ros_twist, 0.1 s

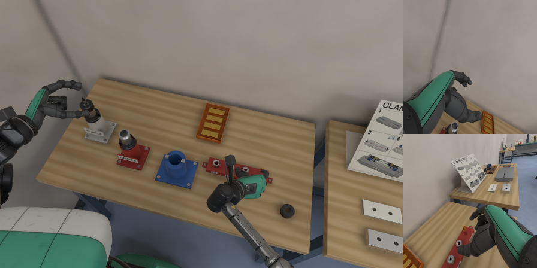R 499 -347 207, 70 11 -71, 15 -99 0, 48, tips 15 3 125, 15 88 126, 6 44 74, -10 40 66, -21 39 60. L 460 152 475, 61 -67 -43, -78 -61 -16, 71, tips 15 -3 124, 24 -88 126, 6 -91 125, -10 -40 66, -22 -39 60. Base. Camera 93 -269 1046, 51 12 -85, 25 -97 1

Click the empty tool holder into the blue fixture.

right_twist: {linear: {x: -0.005, y: -0.003, z: -0.204}, angular: {x: 0.00, y: 0.00, z: 0.00}}
right_gripper: {position: 0.033}
right_thumb: {thumb_x: 0.000, thumb_y: 0.048, thumb_z: -0.001}
right_index: {index_x: 0.000, index_y: -0.030, index_z: 0.000}
right_middle: {middle_x: 0.000, middle_y: 0.000, middle_z: 0.000}
right_ring: {ring_x: 0.000, ring_y: 0.000, ring_z: 0.000}
right_little: {little_x: 0.000, little_y: 0.000, little_z: 0.000}
left_twist: {linear: {x: 0.056, y: -0.003, z: -0.194}, angular: {x: 0.03, y: 0.36, z: 0.57}}
left_gripper: {position: 0.064}
left_thumb: {thumb_x: 0.000, thumb_y: -0.048, thumb_z: 0.000}
left_index: {index_x: 0.005, index_y: 0.016, index_z: 0.000}
left_middle: {middle_x: 0.000, middle_y: 0.035, middle_z: 0.000}
left_ring: {ring_x: 0.000, ring_y: 0.000, ring_z: 0.000}
left_little: {little_x: 0.000, little_y: 0.000, little_z: 0.000}
cmd_vel: {linear: {x: 0.000, y: 0.000}, angular: {z: 0.00}}
